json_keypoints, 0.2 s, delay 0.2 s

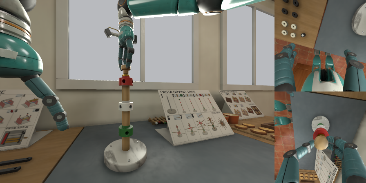R 527 -196 358, 0 0 -100, 100 -8 0, 29, tips 0 -22 145, 12 24 146, -12 24 146. L 418 64 192, -1 0 -100, 0 -100 0, 126, tips 0 75 145, 12 -74 147, -12 -74 147. Base. Head -31 0. Camera 186 -46 254, 86 -51 0, -51 -86 0
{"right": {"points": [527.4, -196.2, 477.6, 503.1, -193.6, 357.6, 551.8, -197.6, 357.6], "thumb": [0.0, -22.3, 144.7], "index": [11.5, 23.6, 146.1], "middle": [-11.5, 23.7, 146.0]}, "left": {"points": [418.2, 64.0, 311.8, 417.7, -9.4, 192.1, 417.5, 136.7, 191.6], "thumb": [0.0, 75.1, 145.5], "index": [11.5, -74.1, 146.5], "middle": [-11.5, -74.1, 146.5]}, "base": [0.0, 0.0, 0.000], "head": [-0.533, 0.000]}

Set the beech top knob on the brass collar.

{"right": {"points": [527.0, -195.4, 474.5, 518.0, -181.1, 354.4, 536.3, -210.2, 354.5], "thumb": [0.0, 6.1, 131.8], "index": [11.5, 0.5, 138.1], "middle": [-11.5, 1.6, 138.0]}, "left": {"points": [418.2, 64.0, 312.3, 417.7, -9.4, 192.5, 417.6, 136.7, 192.1]}, "base": [0.0, -0.1, 0.000]}
